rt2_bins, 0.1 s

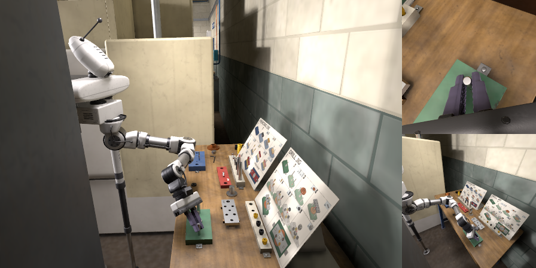R 757 -297 57, 56 -32 -76, -50 -87 0, 11. Camera 1011 -1083 699, -27 91 -32, 96 28 -3

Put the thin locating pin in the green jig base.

0 128 128 127 128 128 128 255
